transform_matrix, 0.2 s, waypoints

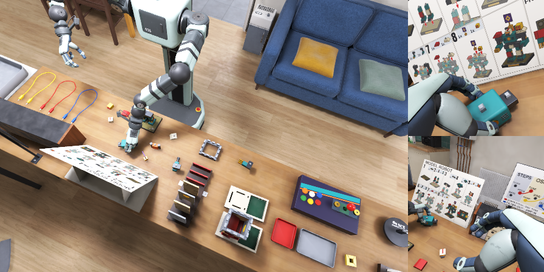R 451 -218 319, -1 58 -82, 100 0 -1, 45, tips 13 10 104, 20 68 105, 5 68 105, -8 34 55. L 639 81 45, 17 -33 -93, -89 -45 0, 43, tips 13 -10 105, 20 -60 105, 5 -71 105, -8 -34 55. Base. Camera 965 581 1154, -43 -13 -89, -40 92 6
right matrix: 0.006 1.000 -0.011 0.451 0.816 0.001 0.578 -0.218 0.578 -0.013 -0.816 0.319; gripper: 0.045; thumb: 0.013 0.010 0.104; index: 0.020 0.068 0.105; middle: 0.005 0.068 0.105; ring: -0.008 0.034 0.055
left matrix: 0.418 -0.892 0.171 0.639 -0.829 -0.452 -0.329 0.081 0.371 -0.005 -0.929 0.045; gripper: 0.043; thumb: 0.013 -0.010 0.105; index: 0.020 -0.060 0.105; middle: 0.005 -0.071 0.105; ring: -0.008 -0.034 0.055
base: 0.000 0.000 0.000

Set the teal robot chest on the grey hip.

right middle: 0.005 0.067 0.105
left matrix: 0.418 -0.892 0.171 0.639 -0.829 -0.452 -0.329 0.081 0.371 -0.005 -0.929 0.047; gripper: 0.008; thumb: 0.015 -0.038 0.099; index: 0.019 -0.049 0.102; middle: 0.005 -0.059 0.103; ring: -0.008 -0.034 0.052
